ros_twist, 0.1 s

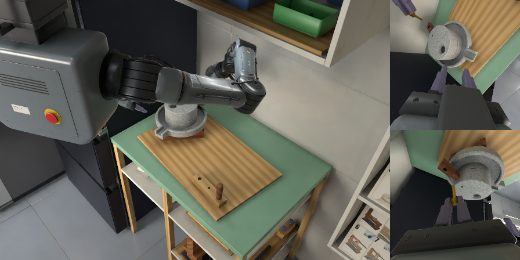R 578 -272 263, 21 59 -78, -96 -3 -28, 16. L 387 -73 251, 53 -35 -77, -78 15 -61, 38. Base. Camera -619 -580 1125, 71 21 -67, 29 -96 1

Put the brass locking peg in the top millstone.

right_twist: {linear: {x: -0.006, y: 0.142, z: -0.025}, angular: {x: 0.28, y: 0.78, z: -0.43}}
right_gripper: {position: 0.000}
left_twist: {linear: {x: 0.000, y: 0.000, z: 0.000}, angular: {x: 0.00, y: 0.00, z: 0.00}}
left_gripper: {position: 0.038}
cmd_vel: {linear: {x: 0.000, y: 0.000}, angular: {z: 0.00}}
